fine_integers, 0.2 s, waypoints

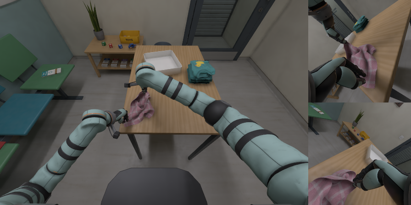R 546 57 935, -5 4 -100, 100 4 -5, 0, tips 12 33 105, 18 38 104, 3 39 105. L 399 153 867, 6 -3 -100, -90 43 -7, 0, tips 11 -35 103, 20 -47 107, 2 -48 106. Base. Head 0 48. Camera 116 2 1399, 60 0 -80, 0 -100 0
54574,5701,93496,-21315,-22136,113,0,1194,3299,10490,1765,3821,10416,302,3896,10549,39868,15272,86653,-16503,26270,-881,0,1096,-3495,10348,2004,-4718,10696,204,-4753,10616,0,0,0,14,8362

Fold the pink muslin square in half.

54698,4608,94421,-21119,-22431,-145,0,1807,6949,8385,1453,1687,9098,504,2659,9768,39927,15122,86713,-16517,26300,-737,4230,1059,-1104,10319,2053,-6779,10682,240,-6747,10539,-1,2,0,22,8362
